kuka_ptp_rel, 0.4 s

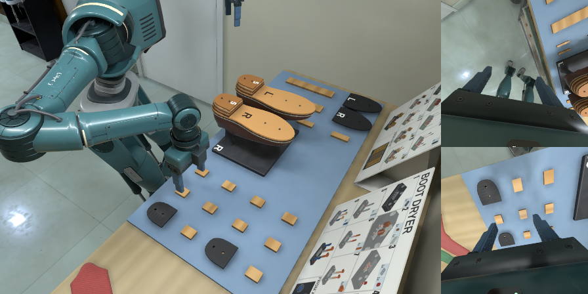R joints 100 106 -109 130 -99 84 59, 264 -425 146, 1 0 -100, 56 83 1, 75. L joints 110 59 -97 121 -77 93 -101, 378 230 280, 1 1 -100, 30 -95 0, 92. Torso joints 432. Base. Camera 348 -972 786, -1 72 -70, 100 1 0

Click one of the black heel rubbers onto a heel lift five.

R: PTP_REL {A1 -5.28, A2 14.05, A3 -6.56, A4 4.50, A5 -9.17, A6 -8.18, A7 -7.72}
L: PTP_REL {A1 0.06, A2 -0.09, A3 0.04, A4 -0.12, A5 0.10, A6 0.08, A7 -0.01}
